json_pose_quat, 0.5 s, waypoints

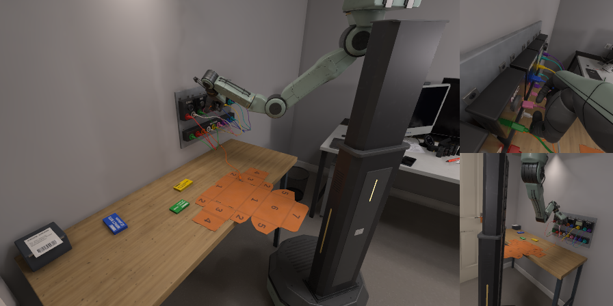R 538 513 303, 30 29 -91, 56 -83 -8, 9, tips 17 36 128, 24 76 131, 8 53 80, -14 50 70. Base. Camera -739 787 689, 85 -26 -45, -30 -95 0
{"arm": {"position": [0.538, 0.513, 0.303], "rotation": [0.098, -0.936, -0.279, -0.190], "gripper": 0.009, "thumb": [0.017, 0.036, 0.128], "index": [0.024, 0.076, 0.131], "middle": [0.008, 0.053, 0.080], "ring": [-0.014, 0.050, 0.070]}, "base": [0.000, 0.000, 0.000]}

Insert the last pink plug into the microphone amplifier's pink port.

{"arm": {"position": [0.534, 0.510, 0.297], "rotation": [0.069, -0.927, -0.306, -0.205], "gripper": 0.008, "thumb": [0.022, 0.037, 0.128], "index": [0.023, 0.076, 0.131], "middle": [0.007, 0.052, 0.089], "ring": [-0.014, 0.048, 0.080]}}
